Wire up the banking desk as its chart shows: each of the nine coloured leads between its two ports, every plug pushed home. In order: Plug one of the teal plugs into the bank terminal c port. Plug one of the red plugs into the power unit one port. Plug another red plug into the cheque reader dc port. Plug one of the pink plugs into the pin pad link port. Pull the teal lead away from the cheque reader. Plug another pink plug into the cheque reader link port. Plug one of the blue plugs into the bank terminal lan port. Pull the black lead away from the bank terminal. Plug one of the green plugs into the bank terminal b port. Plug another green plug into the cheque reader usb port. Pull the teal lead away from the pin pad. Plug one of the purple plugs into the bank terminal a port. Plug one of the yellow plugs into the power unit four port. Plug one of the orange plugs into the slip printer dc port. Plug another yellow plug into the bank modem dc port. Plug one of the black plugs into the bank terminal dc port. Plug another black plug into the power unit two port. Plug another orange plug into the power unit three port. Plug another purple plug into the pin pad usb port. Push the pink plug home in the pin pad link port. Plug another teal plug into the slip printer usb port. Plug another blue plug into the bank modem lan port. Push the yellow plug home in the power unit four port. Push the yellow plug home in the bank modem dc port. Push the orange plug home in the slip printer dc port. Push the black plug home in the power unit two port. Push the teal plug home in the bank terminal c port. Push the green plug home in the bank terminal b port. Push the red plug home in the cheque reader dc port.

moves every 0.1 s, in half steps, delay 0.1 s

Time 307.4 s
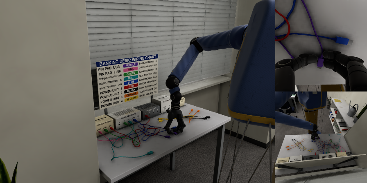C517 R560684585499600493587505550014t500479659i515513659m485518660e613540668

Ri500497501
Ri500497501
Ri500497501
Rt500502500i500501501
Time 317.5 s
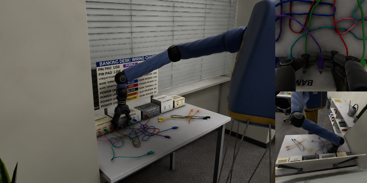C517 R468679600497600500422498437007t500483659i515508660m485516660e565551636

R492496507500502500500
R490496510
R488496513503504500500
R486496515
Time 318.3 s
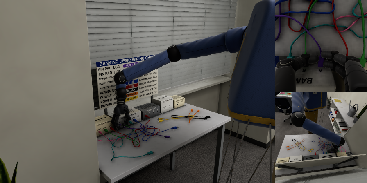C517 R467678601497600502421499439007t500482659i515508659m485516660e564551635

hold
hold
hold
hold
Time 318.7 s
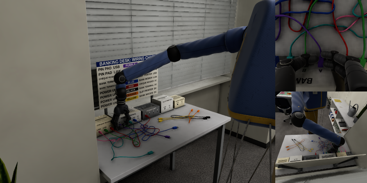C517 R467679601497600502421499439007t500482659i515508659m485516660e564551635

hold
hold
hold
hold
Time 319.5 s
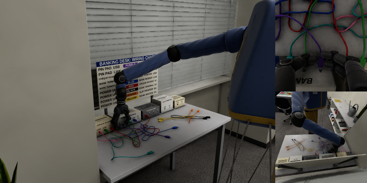C517 R467679601497600502421499439007t500482659i515508659m485516660e564551635

hold
hold
hold
hold
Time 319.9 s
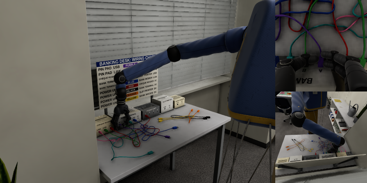C517 R467679601497600502421499439007t500482659i515508659m485516660e564551635

hold
hold
hold
hold
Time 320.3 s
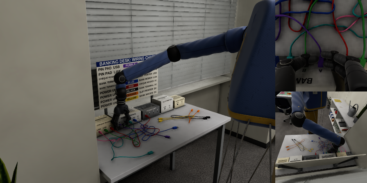C517 R467679601497600502421499439007t500482659i515508659m485516660e564551635

hold
hold
hold
hold
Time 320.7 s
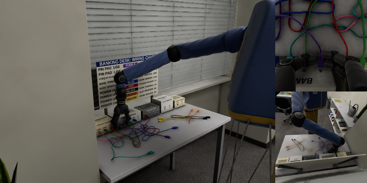C517 R467679601497600502421499439007t500482659i515508659m485516660e564551635

hold
hold
hold
hold
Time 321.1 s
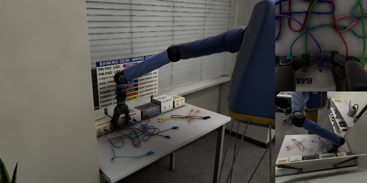C517 R467679601497600502421499439007t500482659i515508659m485516660e564551635

hold
hold
hold
hold
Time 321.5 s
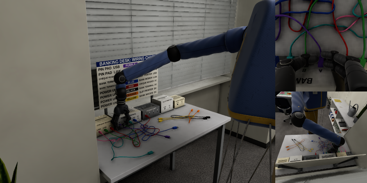C517 R467679601497600502421499439007t500482659i515508659m485516660e564551635

hold
hold
hold
hold
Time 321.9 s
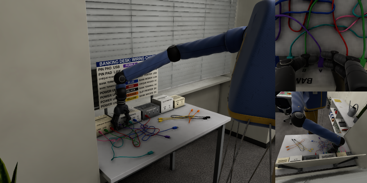C517 R467678601497600502421499439007t500482659i515508659m485516660e564551635

hold
hold
hold
hold
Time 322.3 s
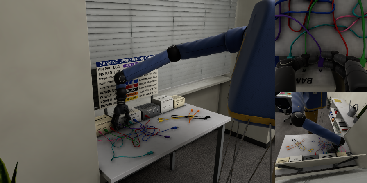C517 R467678601497600502421499439007t500482659i515508659m485516660e564551635

hold
hold
hold
hold
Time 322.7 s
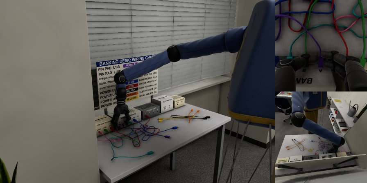C517 R467678601497600502421499439007t500482659i515508659m485516660e564551635

hold
hold
hold
hold
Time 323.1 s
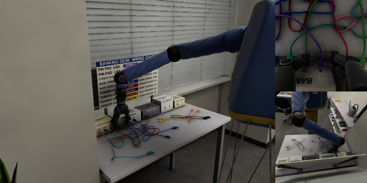C517 R467678601497600502421499439007t500482659i515508659m485516660e564551635

hold
hold
hold
hold
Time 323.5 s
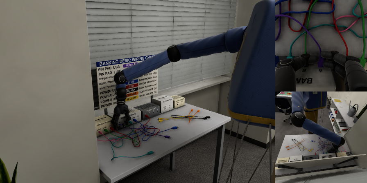C517 R467678601497600502421499439007t500482659i515508659m485516660e564551635

hold
hold
hold
hold
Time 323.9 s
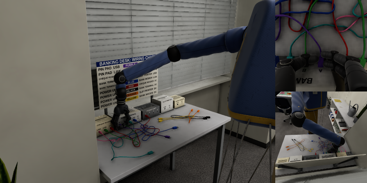C517 R467678601497600502421499439007t500482659i515508659m485516660e564551635

hold
hold
hold
hold
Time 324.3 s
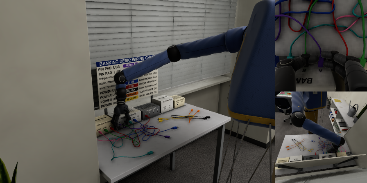C517 R467678601497600502421499439007t500482659i515508659m485516660e564551635

hold
hold
hold
hold
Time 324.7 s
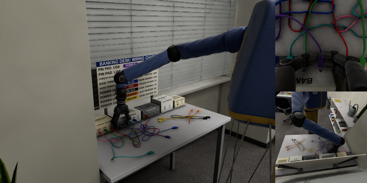C517 R467678601497600502421499439007t500482659i515508659m485516660e564551635

hold
hold
hold
hold
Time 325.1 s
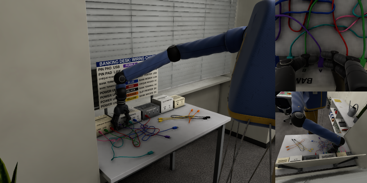C517 R467678601497600502421499439007t500482659i515508659m485516660e564551635

hold
hold
hold
hold
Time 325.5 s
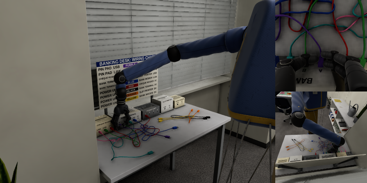C517 R467678601497600502421499439007t500482659i515508659m485516660e564551635

hold
hold
hold
hold
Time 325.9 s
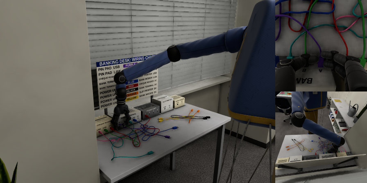C517 R467678601497600502421499439007t500482659i515508659m485516660e564551635

hold
hold
hold
hold
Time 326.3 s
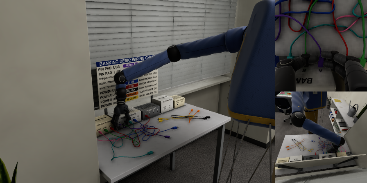C517 R467678601497600502421499439007t500482659i515508659m485516660e564551635

hold
hold
hold
hold
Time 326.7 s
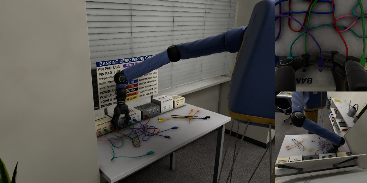C517 R467678601497600502421499439007t500482659i515508659m485516660e564551635

hold
hold
hold
hold
